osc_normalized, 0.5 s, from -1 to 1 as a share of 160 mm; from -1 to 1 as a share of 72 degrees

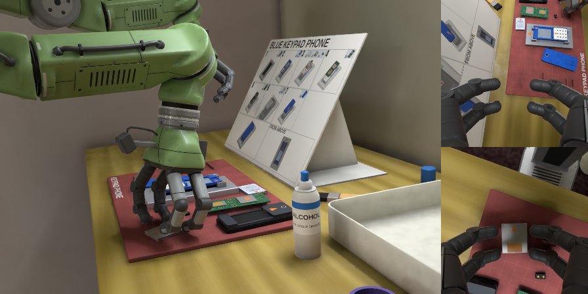R 410 -158 15, -25 -7 -97, -28 96 1, 40, tips 18 -28 131, 18 28 131, -18 28 130, -18 -28 130. L 616 188 148, -1 -53 -85, -100 1 0, 38, tips 18 27 130, 18 -27 131, -18 -27 130, -18 27 130. Camera 275 -785 275, 34 91 -22, 93 -36 -8

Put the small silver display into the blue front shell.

[-0.115, -0.034, 0.008, -0.024, 0.068, 0.000, 0.34, 0.000, 0.000, 0.000, 0.000, 0.000, 0.000, 0.000, 0.000, 0.000, 0.000, 0.000, 0.000, 0.000, 0.000, 0.000, 0.000, 0.000, 0.000, 0.39, 0.000, 0.000, 0.000, 0.000, 0.000, 0.000, 0.000, 0.000, 0.000, 0.000, 0.000, 0.000]
